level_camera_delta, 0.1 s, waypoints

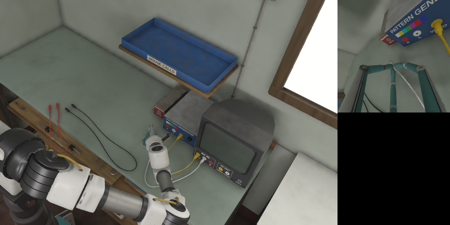R 9 1239 973, -13 54 83, 13 84 -52, 4, tips 0 -8 197, 8 3 198, -8 3 198. Base. Camera 1283, 6 74 67, 100 -8 0

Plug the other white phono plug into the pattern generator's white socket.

R506500499500510499496t500500500i496500499m504500499 B500500500
